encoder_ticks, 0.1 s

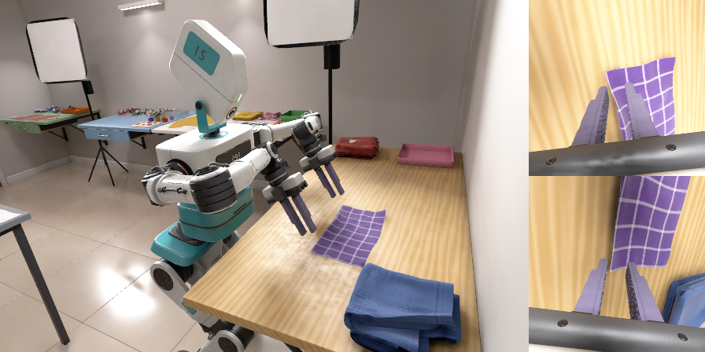R joints 106 24 -92 127 -104 92 16, 413 -54 844, 49 -1 -87, 87 -5 49, 27. L joints 92 61 -78 139 -108 92 164, 420 216 844, 49 0 -87, 87 -4 49, 25. Torso joints 189. Base. Camera 741 -829 1369, -47 80 -38, 87 48 -8
3254,2320,997,3491,863,3091,2227,27,3098,2743,1157,3628,825,3091,3911,25,189,0,0,2048

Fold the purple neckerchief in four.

3264,2326,1048,3413,967,3103,2198,30,3137,2695,1182,3524,933,3130,3798,30,189,0,0,2048
